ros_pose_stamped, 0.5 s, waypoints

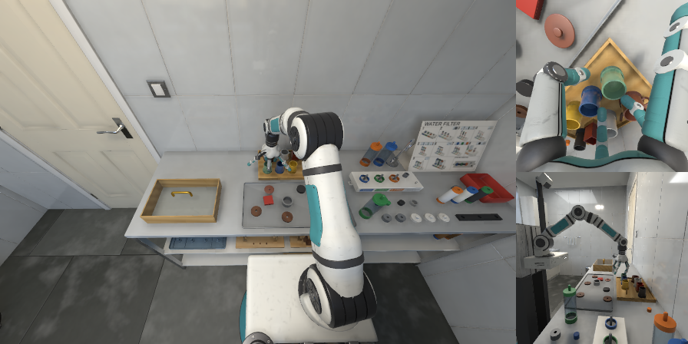R 676 112 100, 0 0 -100, 98 -18 0, 68, tips 0 -42 146, 113 -37 129, 24 34 146, -24 33 146, -111 -36 131. Base. Camera 21 187 820, 64 -1 -77, -1 -100 0
pose: {position: {x: 0.6762, y: 0.1116, z: 0.1001}, orientation: {x: 0.767, y: 0.642, z: 0.000, w: 0.001}}
gripper: {position: 0.0675}
thumb: {thumb_x: 0.0000, thumb_y: -0.0421, thumb_z: 0.1462}
index: {index_x: 0.1127, index_y: -0.0368, index_z: 0.1292}
middle: {middle_x: 0.0244, middle_y: 0.0340, middle_z: 0.1463}
ring: {ring_x: -0.0244, ring_y: 0.0334, ring_z: 0.1464}
little: {little_x: -0.1114, little_y: -0.0364, little_z: 0.1305}
base: {forward: 0.0000, left: 0.0000, turn_left: 0.000}

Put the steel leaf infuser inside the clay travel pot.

pose: {position: {x: 0.4977, y: 0.0351, z: 0.0835}, orientation: {x: 0.772, y: 0.635, z: -0.002, w: 0.000}}
gripper: {position: 0.0686}
thumb: {thumb_x: 0.0000, thumb_y: -0.0425, thumb_z: 0.1462}
index: {index_x: 0.1121, index_y: -0.0360, index_z: 0.1297}
middle: {middle_x: 0.0248, middle_y: 0.0347, middle_z: 0.1463}
ring: {ring_x: -0.0247, ring_y: 0.0340, ring_z: 0.1463}
little: {little_x: -0.1127, little_y: -0.0369, little_z: 0.1292}
